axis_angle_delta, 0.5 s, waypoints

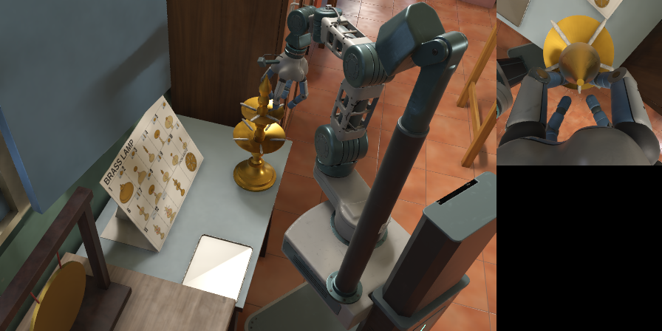R 488 -30 330, 3 13 -99, 53 -84 -9, 46, tips 0 -33 158, 32 0 157, 0 32 158, -36 0 157. Base. Camera -376 748 1217, 55 -43 -72, -56 -83 7

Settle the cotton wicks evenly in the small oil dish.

position: -1.4 -6.9 0.7; rotation: -0.95 0.26 0.14 2.7; gripper: 5.0; thumb: 0.0 -0.2 0.0; index: 0.3 0.0 0.0; middle: 0.0 0.3 0.0; ring: 0.0 0.0 0.0
base: 0.0 0.0 0.0
